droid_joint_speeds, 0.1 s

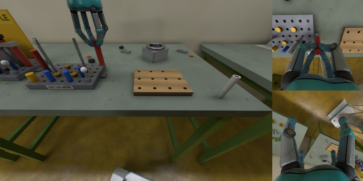R joints 95 104 -57 110 120 -115 -54, 313 -440 1195, -1 -1 -100, 0 100 -1, 126, tips 0 -73 123, 72 0 123, 0 72 123, -72 0 123. L joints 71 63 -60 113 -91 93 35, 428 251 955, 1 0 -100, 88 -47 1, 14, tips 0 13 122, 13 0 123, 0 -15 123, -14 0 123. Torso joints 430. Base. Camera 157 26 1030, 71 23 -66, 31 -95 0

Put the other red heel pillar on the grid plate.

[-0.01, 0.00, -0.01, -0.01, -0.01, 0.00, -0.02, 0.00, 0.000, 0.000, 0.000, 0.000, 0.000, 0.000, 0.000, 0.000, 0.000, 0.000, 0.000, 0.000, -0.18, 0.31, 0.05, 0.14, 0.02, -0.10, -0.18, 1.00, 0.000, 0.000, 0.000, 0.000, 0.000, 0.000, 0.000, 0.000, 0.000, 0.000, 0.000, 0.000, 0.000, 0.000, 0.000, 0.00]
